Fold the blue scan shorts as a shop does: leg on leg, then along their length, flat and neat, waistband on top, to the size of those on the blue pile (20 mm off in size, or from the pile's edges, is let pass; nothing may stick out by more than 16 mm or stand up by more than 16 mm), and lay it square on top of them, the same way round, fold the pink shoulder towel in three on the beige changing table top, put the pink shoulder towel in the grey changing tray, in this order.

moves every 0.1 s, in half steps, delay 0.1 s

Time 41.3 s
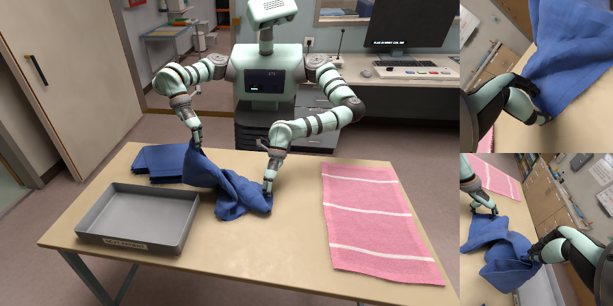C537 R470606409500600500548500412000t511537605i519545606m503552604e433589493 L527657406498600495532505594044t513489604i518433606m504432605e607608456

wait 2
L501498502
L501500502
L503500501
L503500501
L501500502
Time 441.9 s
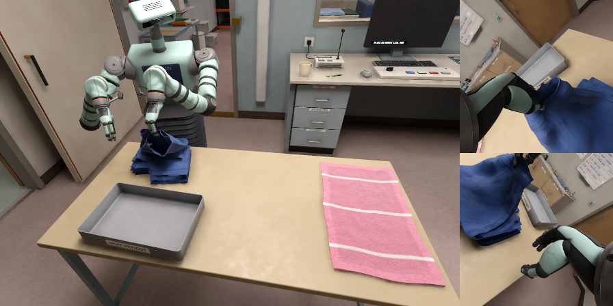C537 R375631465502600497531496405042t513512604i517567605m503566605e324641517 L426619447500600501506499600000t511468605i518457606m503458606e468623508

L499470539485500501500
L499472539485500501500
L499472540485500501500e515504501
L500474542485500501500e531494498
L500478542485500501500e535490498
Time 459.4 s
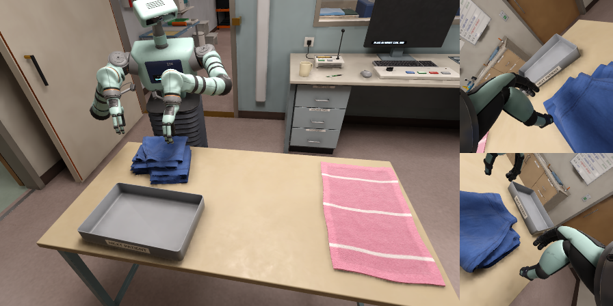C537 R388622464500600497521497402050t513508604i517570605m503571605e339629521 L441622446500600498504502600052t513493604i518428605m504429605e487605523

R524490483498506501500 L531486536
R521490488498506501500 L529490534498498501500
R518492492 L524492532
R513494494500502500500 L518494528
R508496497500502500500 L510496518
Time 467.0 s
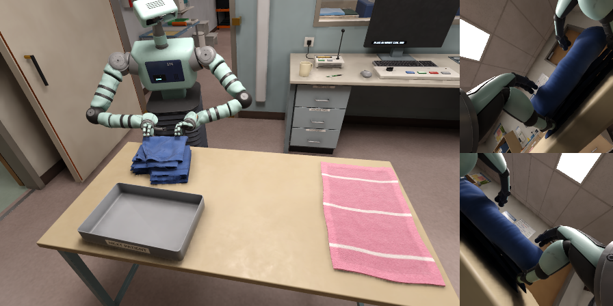C537 R405646476513540409517409462070t513498604i517580605m503581605e321643537 L439648479499539408513591539070t513502604i518419605m504420605e512638553

Rt500506500m500495500 Lt500494500i500506500
Rt500506500i500496500m500495500 Lt500494500i500506500m500505500
Rt500506500i500495500m500495500 L499496503t500494500i500506500m500505500
Rt500506500m500495500 Lt500494500i500506500m500505500
Rt500505500i500496500m500495500 Lt500495500i500506500m500505500
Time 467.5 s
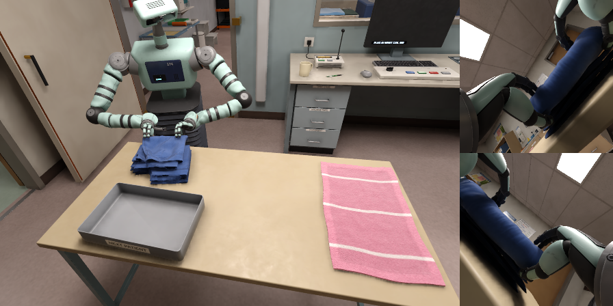C537 R405646476513540409517409462054t513506604i517573605m503574605e321643537 L439648479499539408513591539053t513494604i518428605m504428605e512638553

Rt500505500i500495500m500495500 Lt500495500i500505500m500505500
Rt500505500i500495500m500495500 Lt500495500i500505500m500505500
Ri500495500m500495500 Li500505500m500504500
Rt500504500i500495500m500495500 Lt500496500i500505500m500504500
Rt500504500i500495500m500495500 Lt500496500i500505500m500504500
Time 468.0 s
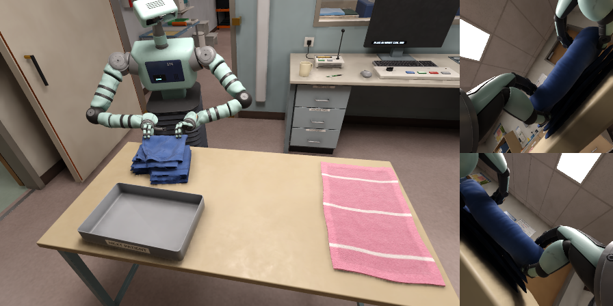C537 R405646476513540409517409462041t513513604i517566605m503566605e321643537 L439648479499539408513591539039t513487604i518436605m504435605e512638553

Ri500495500m500495500 Lt500496500i500504500m500504500
Rt500504500i500495500m500495500 Lt500496500i500504500m500504500
Rt500504500i500495500m500495500 Lt500496500i500504500m500504500
Rt500504500i500495500m500495500 Lt500496500i500504500m500504500
Rt500504500i500494500m500494500 Lt500496500i500505500m500504500
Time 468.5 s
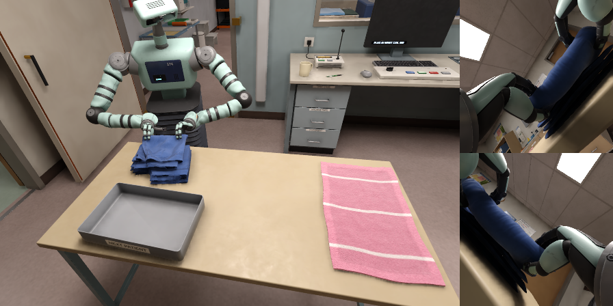C537 R405646476513540409517409462029t513518604i517559605m503559606e321643537 L439648479499539408513591539028t513482604i518443605m504441605e512638553

Rt500504500i500494500m500494500 Lt500496500i500505500m500504500
Rt500504500i500494500m500494500 Lt500496500i500505500m500504500
Rt500505500i500494500m500494500 Lt500495500i500505500m500504500
Rt500505500i500494500m500494500 Lt500495500i500505500m500504500
Rt500506500i500493500m500493500 Lt500495500i500506500m500504500
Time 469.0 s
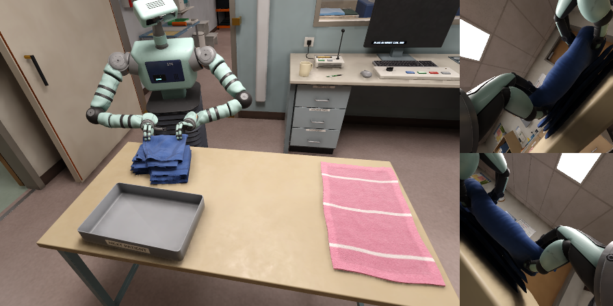C537 R405646476513540409517409462017t513522605i517551606m503551606e321643537 L439648479499539408513591539017t513477605i518449606m504447605e512638553

Rt500507499i500492499m500493499 Lt500495500i500506500m500504500
Rt500503499i500491498m500492498 Lt500495500i500507499m500505500
Ri500490497m501491498 Lt500494500i500508499m500505500
Ri500497499m501492498 Lt500493499i499508498m500505500
Rt501513497i499494497m501495497 Lt500497499m500506500
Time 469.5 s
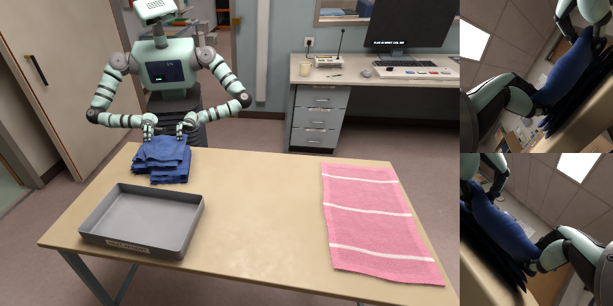C537 R405646476513540409517409462011t513521605i518544606m503545607e321643537 L439648479499539408513591539008t513474605i519454606m504452606e512638553

Rt503530489i498484492m501491494 Li499503499m500506499
Rt505543479i497474485m501486491 Lm500507499
Rt505543475i497473483m501485490 Lt500493499i500504499m500504499
Lt502477492i498514494m500507496
Rt505542474i497472482m501485491 Lt505462482i497524487m501512492
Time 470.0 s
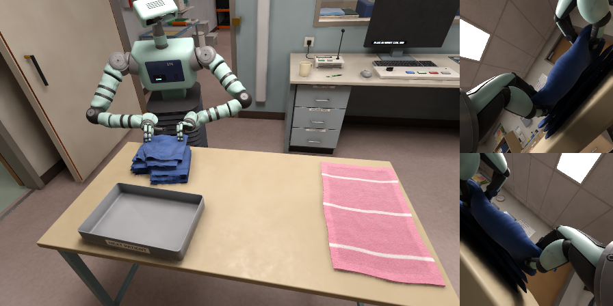C537 R405646476513540409517409462004t514526604i518542605m504542605e321643537 L439648479499539408513591539007t512476606i518457606m504457607e512638553

Rt505542474i496472482 Lt507453471i494530480m501516489
Rt505543474i496471482m502484491 Li492529481
Ri496471481 Li494530480
Ri496471481m502483490 L501496502
Rt505545473
L501496502
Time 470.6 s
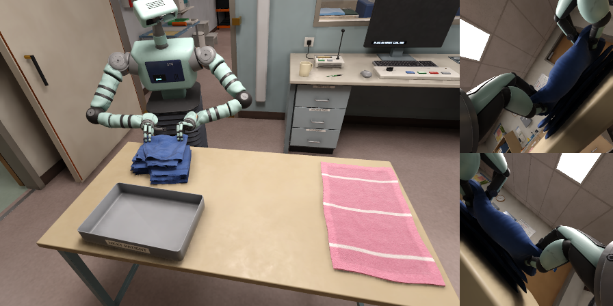C537 R405646476513540409517409462003t514526605i518541605m503541606e321643537 L439648479499539408513591539003t513473605i519457606m504458606e512638553

Lm501516490
R498498501i495471480m502483489
L501496502
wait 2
L501496502502500499500
hold
R499498503 L499494503
hold
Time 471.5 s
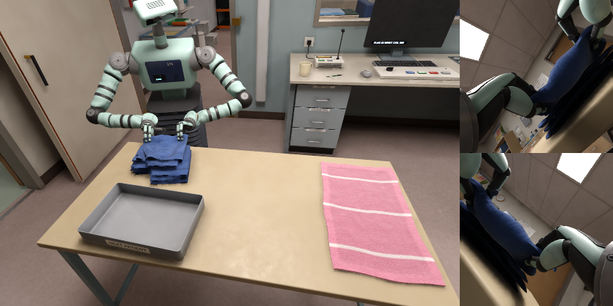C537 R404647476513540409517409462003t515526605i518541605m503541606e321643537 L439648479499540408514591540003t513473605i519457606m503458606e513638553

L501496502
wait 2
R501498502
L501496504
hold
L501496502
hold
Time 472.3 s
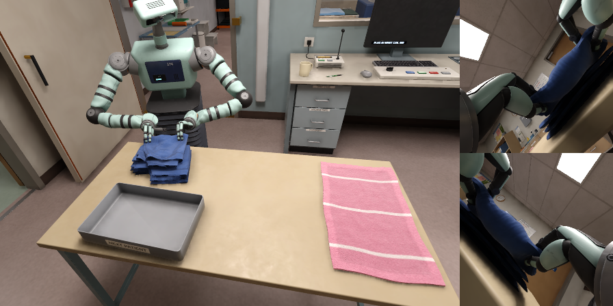C537 R405647476513540409517409462003t515526605i518541605m503541606e321643537 L439648479499540408514591540003t513473605i519457606m503458606e513638553

R498498501
L499494503
hold
L501496502
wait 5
R500496500 L500494500
R499492498500502500500 L501492497502500499500
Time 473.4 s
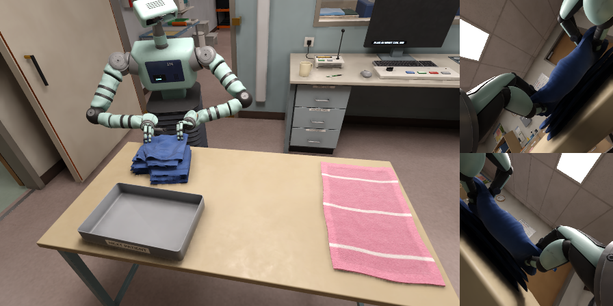C537 R404647476513540409517409462003t515526605i518541605m503541606e321643537 L439647479499540408514591540003t513473605i519457606m503458606e513638553

R500488494502502499500 L500486494
R500482487504500501500 L500480489502500499500
R499476484504500501500 L500476483504500501500e502478482
R499474479506500500500 L501474478506500500500
R500470475508500499500 L502468476508500499500
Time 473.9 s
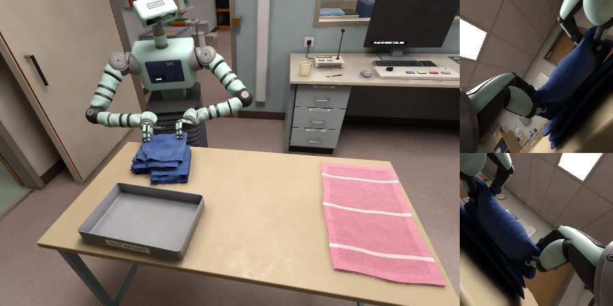C537 R405644473512543410517410459003t515525605i518541605m503541606e321642535 L439644476499543410514590542003t513473605i519457606m503458606e513635551

R502466474509500501500 L502466474511500500500
R502464474511500500500e502470476 L502464474511500500500
R499466473513500500500 L501464472511500500500
R499466473511500500500 L501464472511500500500t507454471
R501464472511500500500 L502464474513500500500
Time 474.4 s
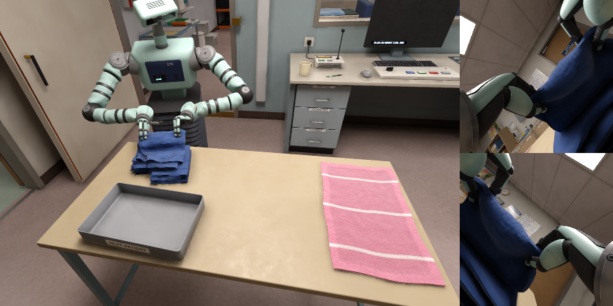C537 R405636466512552415517415451003t515525605i518541605m503541606e322635530 L440636468499551414514585550003t513473605i519458606m503458606e513628545

R501464472513500502500 L502464474513500500500e498462477
R501464472513500502500 L503464472511500502500i494531479e498460477
R501464472513500500500 L503464472513500502500
R501464472513500500500 L501464472515500501500
R499464473513500502500e507460478 L501464472515500499500
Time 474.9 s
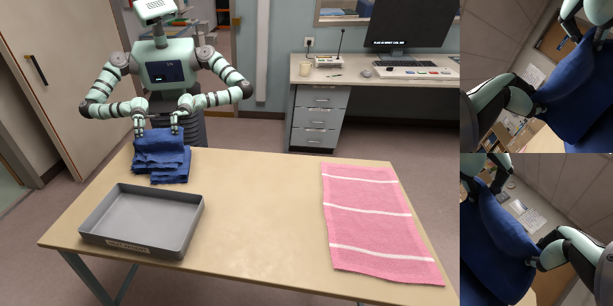C537 R406628457512561422518421441003t515525605i518541605m503541606e324628524 L440627460498561421513579560003t513473605i519458606m503458606e513618540

R499464473515500501500e507458478 L501464472515500499500
R501466472515500501500e512462479 L501464472515500501500
R501466472515500501500e512462481 L503466472515500501500
R501464472515500501500t505546472 L503466472515500501500
R501464472517500500500 L501464472515500501500
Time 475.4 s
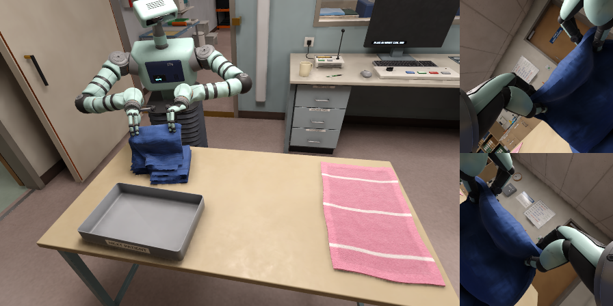C537 R406619449511572432519431430003t515525605i518540605m503540606e326617519 L441619451498572431512569571003t513474605i519458606m503458605e511608535

R501464472517500500500 L501464472515500501500
R500462470517500500500 L501462472517500500500
R500462470517500500500 L503460472517500500500
R500462470517500500500i495472481 L502462470517500500500
R500468470517500500500 L501468468517500500500
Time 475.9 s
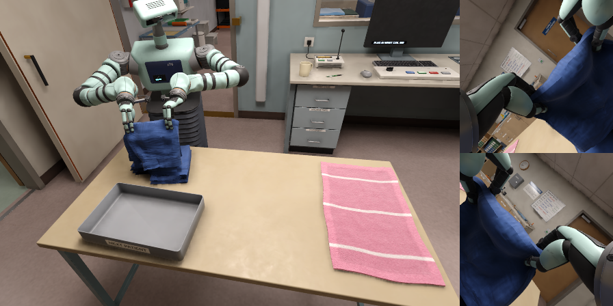C537 R406610440511582444519443420003t515525605i518540605m504540605e332606515 L441610443497582443512557581003t513474605i519458606m503458605e506597530

R500474468515500501500 L501474468515500501500e469466483
R501484466511500502500 L501484468511500500500
R501492466507500502500 L501492466509500501500i494530480
R499498466504500501500 L503496465
R501498468504500499500 L501498468502500499500
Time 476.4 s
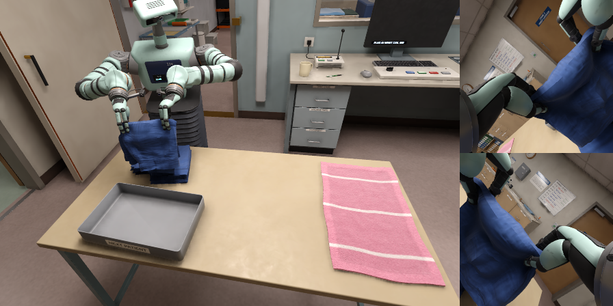C537 R407606431510589455520454413003t514525605i518540605m504540605e339598512 L442606433496589455511546588003t513474605i519458605m503458605e499590526

R501500472502500499500 L502500474502498499500
R500500481 L502500480
R499500490501500502500 L500498489500500500500
R498498494 L501498496
R499496498500500500500
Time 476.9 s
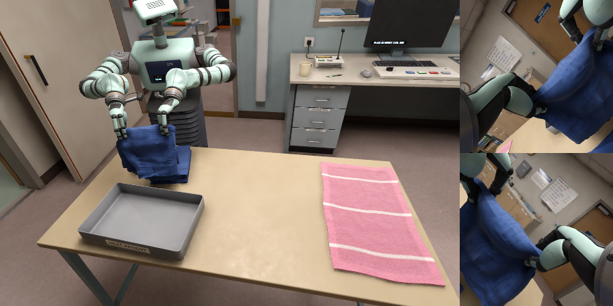C537 R407607423510590458520457412003t514525605i518540605m504540605e345596511 L442606426496590456511544589003t513474605i519458605m503458605e493589524

R499496503
hold
hold
hold
hold
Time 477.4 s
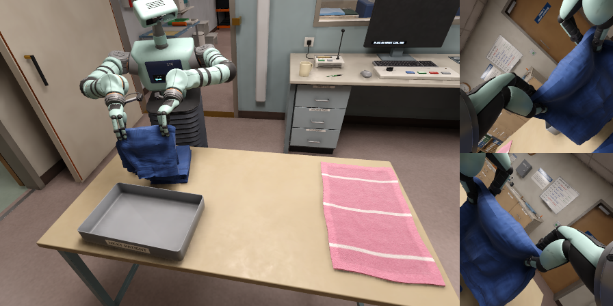C537 R407607423510590458520457412003t514525605i518540605m504540605e345596511 L442606425496590456511544589003t513474605i519458605m503458605e493589524

hold
hold
hold
hold
hold
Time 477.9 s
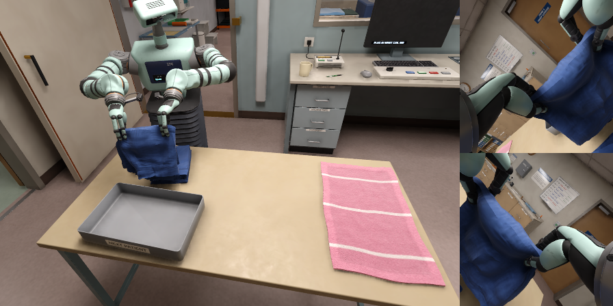C537 R407607423510590458520457412003t514525605i518540605m504540605e345596511 L442607425496590456511544589003t513474605i519458605m503458605e493589524

hold
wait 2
R500498506 L499498504
R499500509498500501500 L501500508
R498504513496500499500 L500504513497500499500
R498508518494500500500 L500506517493500498500
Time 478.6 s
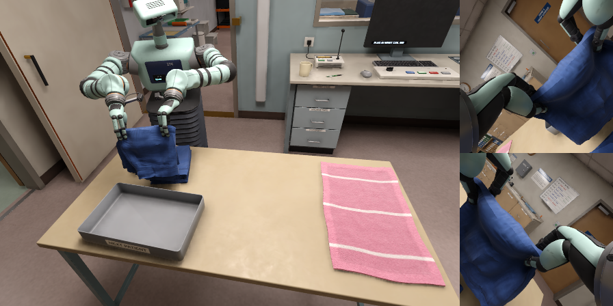C537 R407607423510590457520456412003t514525605i518540605m504540605e345597511 L442607426496590456511544589003t513474605i519458605m503458605e493590524

R499514522491498499500e480516503 L500512523491500499500
R498518526487498500500 L500518525489500500500
R498524526485500499500 L500522525483500500500
R496528525480500498500 L498526526480500498500
R497528527478500499500 L498528526480500498500
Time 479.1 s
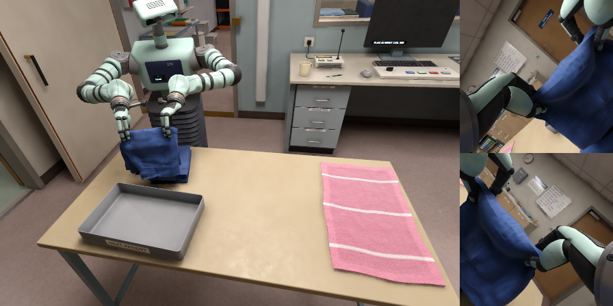C537 R407612428510585448520447418003t515525605i518540605m504540605e338603513 L442612431497585447511553584003t513474605i519458605m503458605e499596526

R497528527480500498500 L498528526478500499500e517540513
R497528528481500500500 L499528528480500498500
R498526530483500500500 L498526530483500500500
R498524530482500498500 L499524532483500500500
R496524531483500500500 L499526532483500500500
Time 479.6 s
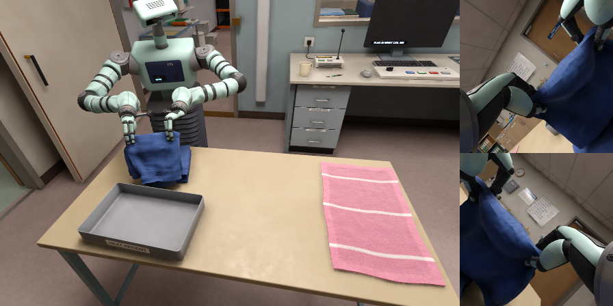C537 R407620435511573433519432429003t515525605i518540605m503540606e332615517 L442620437498573432512568573003t513474605i519458606m503458605e505607531

R496524531485500499500i495471480m502483489 L498524530483500500500
R498524530485500499500e491530516 L498522530485500499500
R498524530485500499500 L498524530487500498500
R498522530487500500500 L498524530487500498500
R497522528489500500500 L499522528489500500500
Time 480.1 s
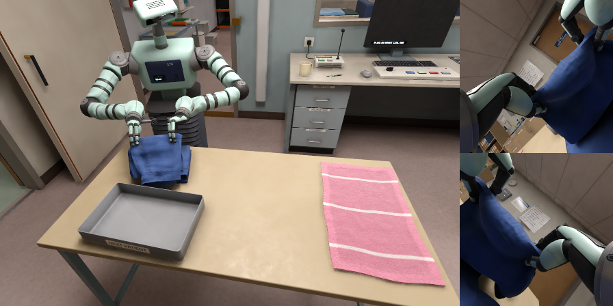C537 R406627443512562423518422440003t515525605i518541605m503540606e329625522 L441627445498562422513578562003t513473605i519458606m503458606e507619536

R498520526489500500500 L500518525489500500500
R499516522491500499500 L499514522491500499500e503518509
R498510518494500500500 L498512518494500500500e502510506
R498506511496500499500 L500506513496500499500e500510506
R498502507496500499500 L501502508496500499500e499506504
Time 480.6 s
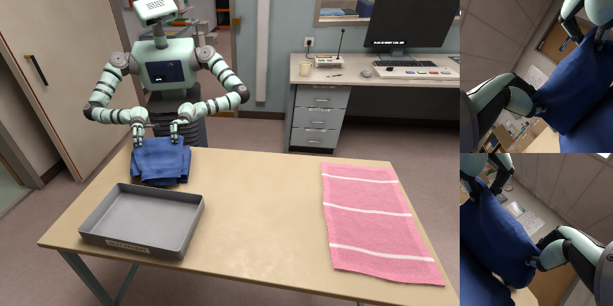C537 R406633449512556418518417447003t515525605i518541605m503540606e327632526 L441633451498555417513583555003t513473605i519458606m503458606e509625540

hold
hold
R499496503 L499496503
hold
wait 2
R499498504 L501498504
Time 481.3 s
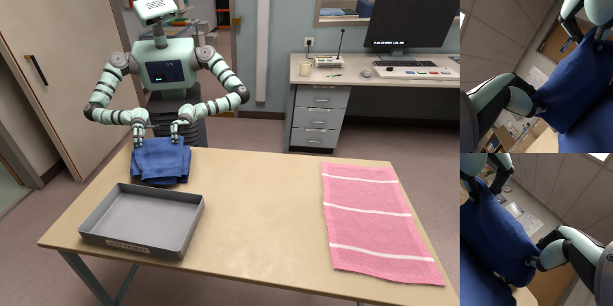C537 R406634450512554417518416448003t515525605i518541605m503541606e327633527 L441633452499554416513584553003t513473605i519458606m503458606e509626541

L500498506
R499500509498500501500 L499500509498500501500
R498502513496500499500 L500504511496500499500
R497506516496500499500 L499506515496500499500
R498510518496500499500 L498508520496500499500
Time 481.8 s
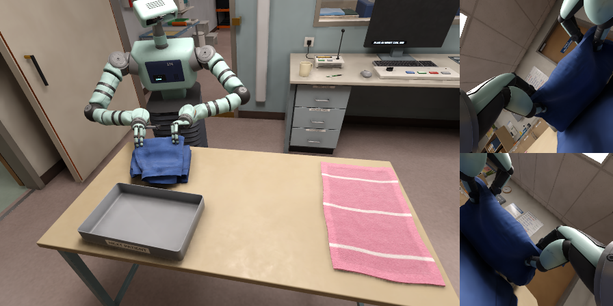C537 R406635451513553416518415450003t515525605i518541605m503541606e327634527 L441635454499553415513584552003t513473605i519458606m503458606e509627542

R497510522494500500500 L499510522494500500500
R498510524494500500500e494510508 L498512524494500500500
R497512522494500500500e496508508 L498512524494500500500
R497512522494500500500 L499512522494500500500
R498512524494500500500 L499512522494500500500
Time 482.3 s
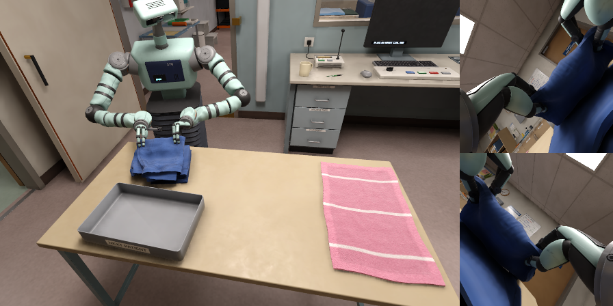C537 R405638457513548413518413454003t515525605i518541605m503541606e325638530 L441638459499548412513587548003t513473605i519458606m503458606e510632545

R498512524496500499500 L498512524494500500500
R499512522496500499500 L498512524494500500500
R497512522496500499500 L499512522496500499500
R496510520496500499500 L499510522496500499500
R498510518496500499500 L498508520496500499500i494531479e500506506
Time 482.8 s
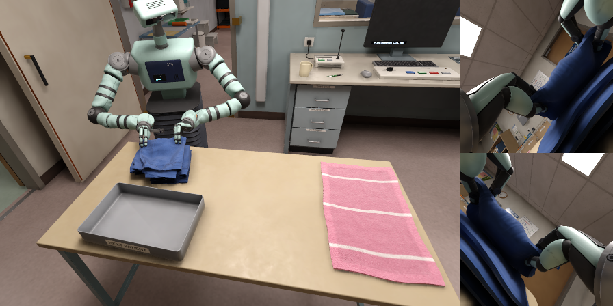C537 R405643462513545411517411458003t515525605i518541605m503541606e324642534 L440642465499544410513589543003t513473605i519457606m503457606e510636549

R499508515496500499500 L499508515e499504504
R498506513 L500506513497500499500e499506504
R498502511498500501500 L500502511e499504503
R498500507 L500500506498500501500e498502501
hold
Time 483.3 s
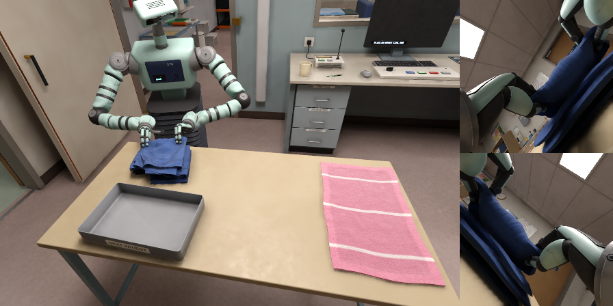C537 R405645466513542410517410460003t515525605i518541605m503541606e324644537 L440645468499542409514590541003t513473605i519457606m503457606e510638551

hold
hold
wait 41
R502498506497500499500 L502498506497500499500
R505500509495500498500 L505502509496500499500
R505500507496500499500 L505500507496500499500
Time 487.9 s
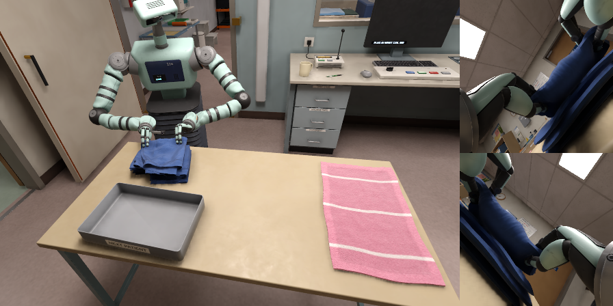C537 R405645466513541410517409461003t515525605i518541605m503541606e324645537 L440645468499541409514590540003t513473605i519457606m503457606e510638551

hold
hold
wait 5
R498494501t505545474i495472481m502484489 Lt506456473i495530481m501515490
Rt502531486i498486492m501496495 L501494502t503470486i497516491m501504495
R500494500t499505498i500510500m500514500 L500492500t501497498i499492500m500487500
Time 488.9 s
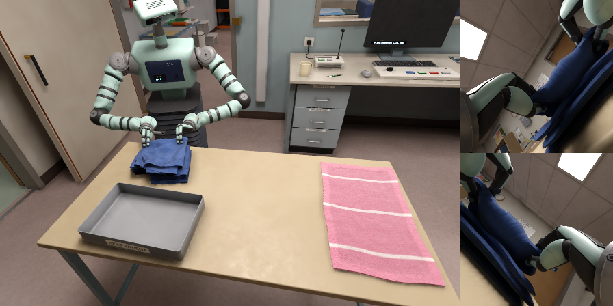C537 R406645466513540409517409462003t515526605i518541605m503541606e324645537 L441645469499540408514591539003t513473605i519457606m504457606e511639552

R500492500t498488500i500525501m500522499 L500492500t500514500i500479500m500479500
R500492500t498484500i499523499m500521499 L501492502t500517500i499477499m499480499
R500492500t498482500i499519498m500516499 L501492502t500518499i499481498m500486499
R500492500t499492500i500506499m500506500 L500492500t500508499i499493499m500495499
R498492501t500499500i500501500 Lt500501500i500499500
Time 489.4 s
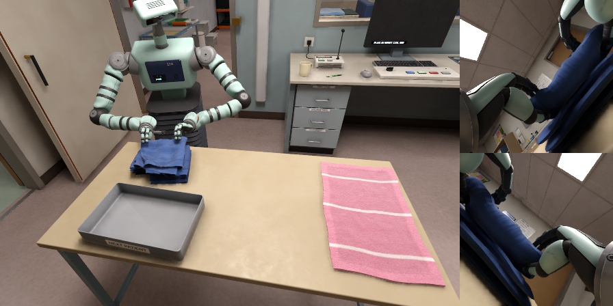C537 R406644466513540409517409462042t512512605i517567605m503566605e324645537 L441644468499540408514591539042t513488604i518433605m503434605e511638552

R498494501i500498501 L498494501i500502501
R500494500 L498492501
R500492500 L500492500
R500492500 L500492500
R500492500 L500492500501498502500
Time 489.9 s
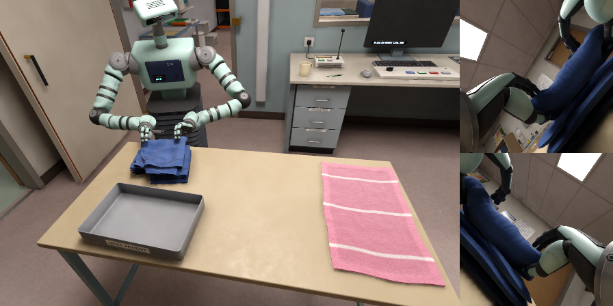C537 R406643465513540409517409462041t512513605i517566605m503566605e324645537 L441643468499540408514591539041t513487605i518434606m504434605e511638551

L500492500
L498494501500500500500
R499496503
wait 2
R499496504 L499498504
R500498506 L500498506
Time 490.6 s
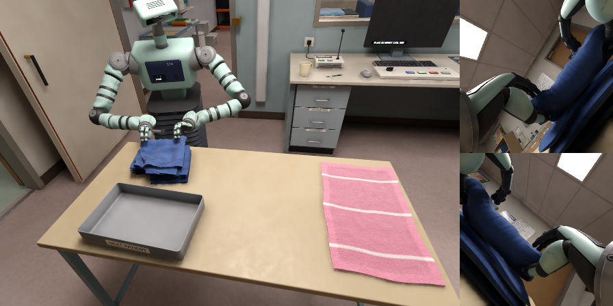C537 R406643465513540409517409462041t512513605i517566605m503566605e324644536 L441642468499540408513591539041t513487605i518434606m504434605e511638551

R500498511e499498496 L500496511
R499496515 L499496515
R498496520501502502500 L498498520
R498498524503502501500 L498498524502500499500
R497498528 L499498528e506498506
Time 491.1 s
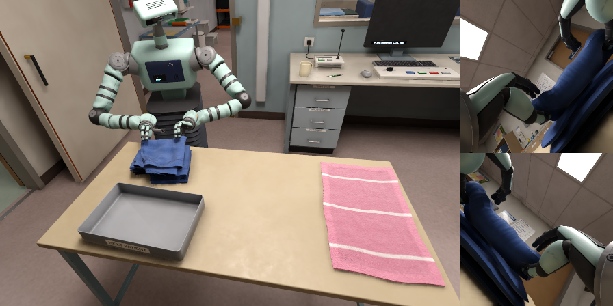C537 R406643468512540409517409462041t512513605i517566605m503566605e324645537 L441643471499540408513591539041t513487605i518434606m504434605e511639553

R497498528 L498498530
R497498528502500499500 L497496528502502499500
R497496528504500501500 L499496528
R499496528504500501500 L497496528504500501500
R499494528504500501500e496502506 L497494528507500502500
